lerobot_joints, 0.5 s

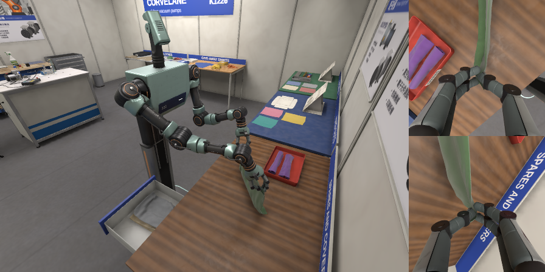R joints 42 -16 52 -4 -65 -32, 722 -41 998, 47 20 -86, 64 59 49, 0, tips 0 -10 145, 12 2 145, -12 2 146. L joints 9 1 109 7 -102 42, 507 218 998, 27 -10 -96, -75 -65 -14, 0, tips 0 9 145, 12 -2 146, -12 -2 146. Torso joints 866. Base. Camera 840 -711 1716, -48 69 -55, 83 56 -2
{"right_j1.pos": 41.9, "right_j2.pos": -16.0, "right_j3.pos": 51.5, "right_j4.pos": -4.4, "right_j5.pos": -64.5, "right_j6.pos": -31.7, "right_grip.pos": 0, "right_thumb_x.pos": 0.0, "right_thumb_y.pos": -9.6, "right_thumb_z.pos": 144.6, "right_index_x.pos": 11.5, "right_index_y.pos": 2.1, "right_index_z.pos": 145.0, "right_middle_x.pos": -11.5, "right_middle_y.pos": 2.3, "right_middle_z.pos": 146.4, "left_j1.pos": 8.6, "left_j2.pos": 1.0, "left_j3.pos": 109.2, "left_j4.pos": 7.2, "left_j5.pos": -101.9, "left_j6.pos": 42.2, "left_grip.pos": 0, "left_thumb_x.pos": 0.0, "left_thumb_y.pos": 8.9, "left_thumb_z.pos": 145.4, "left_index_x.pos": 11.5, "left_index_y.pos": -1.9, "left_index_z.pos": 146.3, "left_middle_x.pos": -11.5, "left_middle_y.pos": -2.4, "left_middle_z.pos": 145.6, "t1.pos": 865.8, "forward.pos": 0.0, "left.pos": 0.0, "turn_left.pos": 0.0}

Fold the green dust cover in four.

{"right_j1.pos": 37.7, "right_j2.pos": -15.2, "right_j3.pos": 54.5, "right_j4.pos": -5.7, "right_j5.pos": -65.6, "right_j6.pos": -32.4, "right_grip.pos": 0, "right_thumb_x.pos": 0.0, "right_thumb_y.pos": 14.5, "right_thumb_z.pos": 130.6, "right_index_x.pos": 11.5, "right_index_y.pos": -14.4, "right_index_z.pos": 136.2, "right_middle_x.pos": -11.5, "right_middle_y.pos": -17.9, "right_middle_z.pos": 135.0, "left_j1.pos": 5.5, "left_j2.pos": -0.8, "left_j3.pos": 107.7, "left_j4.pos": 7.7, "left_j5.pos": -100.6, "left_j6.pos": 42.0, "left_grip.pos": 0, "left_thumb_x.pos": 0.0, "left_thumb_y.pos": -17.1, "left_thumb_z.pos": 129.9, "left_index_x.pos": 11.5, "left_index_y.pos": 18.4, "left_index_z.pos": 134.7, "left_middle_x.pos": -11.5, "left_middle_y.pos": 15.2, "left_middle_z.pos": 135.7, "t1.pos": 865.9, "forward.pos": -0.1, "left.pos": 0.0, "turn_left.pos": 0.0}
